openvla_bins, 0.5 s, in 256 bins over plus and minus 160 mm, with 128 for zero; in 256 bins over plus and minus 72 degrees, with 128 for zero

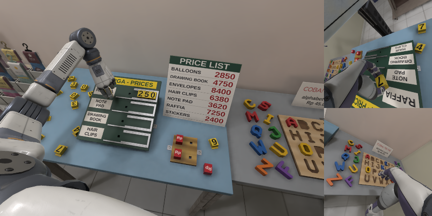R 530 175 418, 0 65 76, 57 -62 53, 96, tips 15 -12 123, 21 106 124, 4 106 125, -13 107 122, -28 104 102. L -243 -75 712, 5 42 91, -45 -80 39, 30, tips 15 -24 124, 23 -69 125, 6 -69 125, -10 -43 56, -22 -42 51. Base. Head 25 49. Camera 638, 0 -65 -76

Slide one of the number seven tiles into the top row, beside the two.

128 128 128 128 128 128 255 128 128 128 128 128 128 128 128 128 128 128 128 128 128 128 180 120 145 137 150 178 38 128 120 126 128 132 128 127 132 127 128 128 128 128 128 128 128 128 128 128 128
